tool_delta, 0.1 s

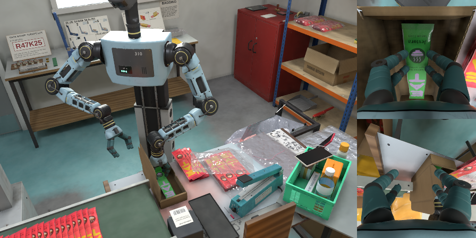R -328 962 1164, 41 82 -40, 71 0 71, 70, tips 19 -43 131, 19 43 131, -19 43 131, -19 -43 131. L -146 1076 1106, 0 100 1, 92 0 39, 34, tips 19 27 131, 19 -23 131, -19 -23 131, -19 27 131. Base. Camera 1114, -3 56 83, 100 5 0

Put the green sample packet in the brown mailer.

R500500500500500500501t500500500i500501500m500501500r500499500 L500500504500500500485t500490498i500514496m500513496r500486497 B500500500
